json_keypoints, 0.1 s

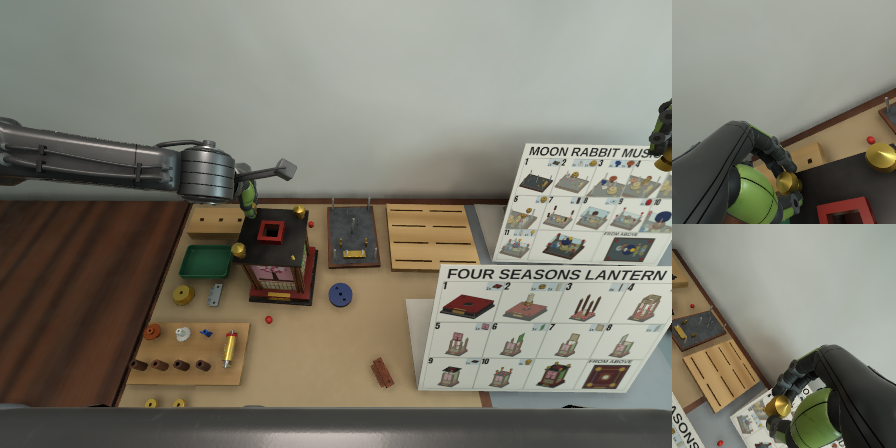R 352 -395 455, 0 0 -100, 92 40 0, 18, tips 15 28 124, 23 62 125, 6 61 125, -10 43 56, -22 42 51. L 464 175 214, 0 1 -100, -98 -21 0, 18, tips 16 -28 124, 24 -60 125, 6 -62 125, -10 -40 63, -21 -39 57. Base. Head 0 55. Camera 95 -2 680, 57 0 -82, 0 -100 0
{"right": {"points": [352.1, -395.4, 575.5, 334.9, -402.9, 455.4, 369.8, -387.5, 455.5], "thumb": [14.9, 28.4, 124.0], "index": [23.2, 61.6, 125.2], "middle": [5.8, 61.3, 125.5], "ring": [-10.0, 43.0, 55.9], "little": [-21.7, 41.7, 51.1]}, "left": {"points": [463.5, 173.8, 334.2, 445.0, 170.8, 214.1, 482.0, 178.9, 214.2], "thumb": [16.1, -28.1, 123.9], "index": [23.5, -60.3, 125.3], "middle": [6.5, -61.7, 124.6], "ring": [-10.0, -40.1, 63.0], "little": [-20.9, -39.4, 56.6]}, "base": [0.0, 0.0, 0.000], "head": [0.001, 0.960]}

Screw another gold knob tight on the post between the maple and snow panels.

{"right": {"points": [352.0, -395.4, 575.3, 341.5, -400.0, 455.3, 362.8, -390.7, 455.3], "thumb": [15.7, 37.8, 121.7], "index": [22.7, 56.7, 124.2], "middle": [5.8, 56.9, 123.6], "ring": [-10.1, 43.3, 55.7], "little": [-21.0, 40.8, 51.9]}, "left": {"points": [463.2, 175.0, 335.3, 452.2, 178.9, 215.3, 474.9, 173.2, 215.3], "thumb": [15.3, -37.2, 121.5], "index": [22.5, -54.4, 123.6], "middle": [6.4, -56.8, 123.5], "ring": [-10.0, -40.1, 60.7], "little": [-20.9, -39.4, 54.6]}, "base": [0.1, 0.0, 0.000], "head": [-0.002, 0.958]}
